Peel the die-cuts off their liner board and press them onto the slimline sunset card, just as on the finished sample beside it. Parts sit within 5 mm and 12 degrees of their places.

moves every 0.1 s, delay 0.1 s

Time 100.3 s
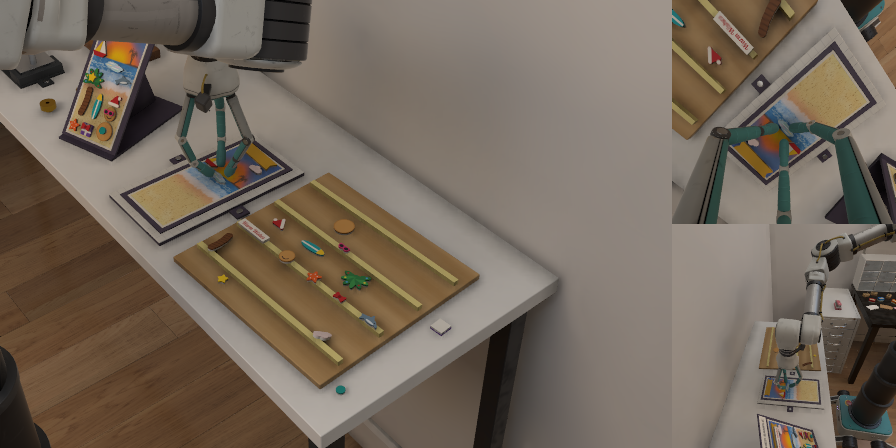C541 R454725548500600499415500552019t500484699i514508700m486508700e480618467

hold
hold
hold
R498499496496500497500t500497500i503502500m497501500
R497499491492500495500e490495514
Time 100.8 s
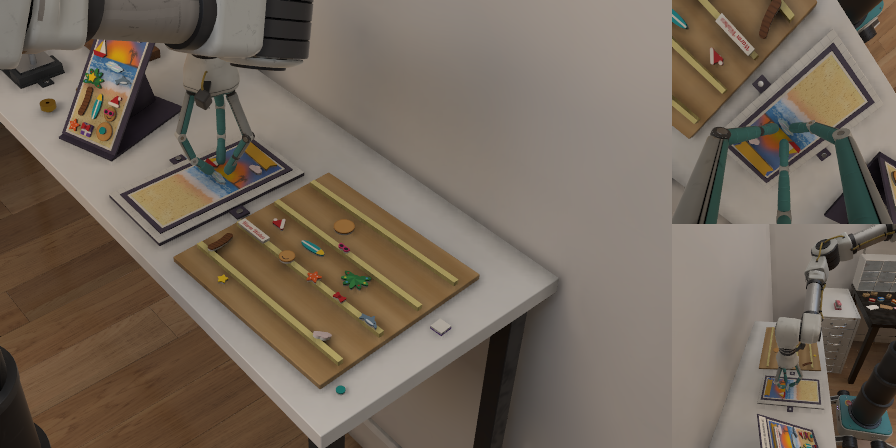C541 R455725548500600498415501552020t500483699i514508700m485508700e480618467

R496500488489500493500m498501500
R496500489489500494500
R496503491492500495500
R498504496
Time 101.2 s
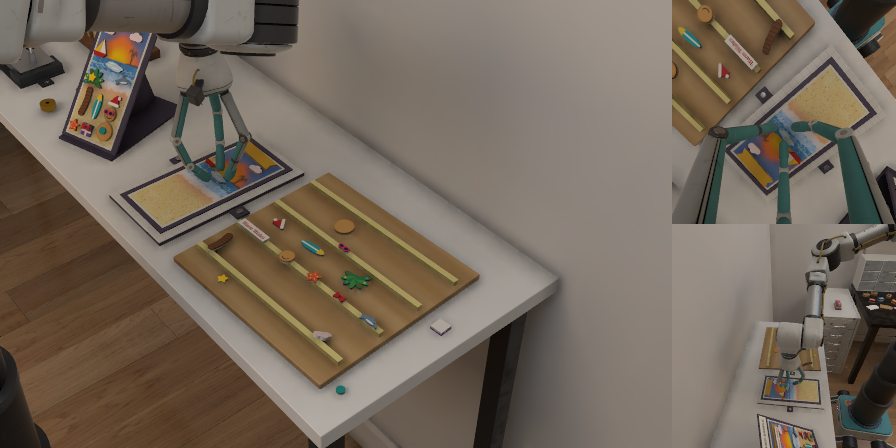C541 R454725544506599487415512552025t500481699i517510700m483509700e476616472

R498505498
R499504499
R498503500500500500500
hold
